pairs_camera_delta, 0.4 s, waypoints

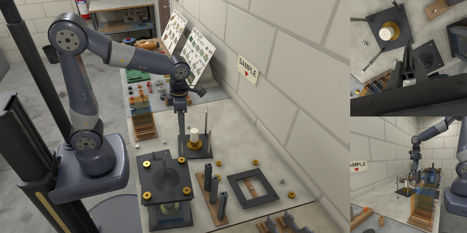R 22 10 902, 5 78 63, 1 63 -78, 23. Base. Camera 1652, -5 -78 -63

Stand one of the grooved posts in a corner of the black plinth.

position x=+3 y=+59 z=+47 grip=-22 | base forward=+0 left=+0 turn_left=+0.0
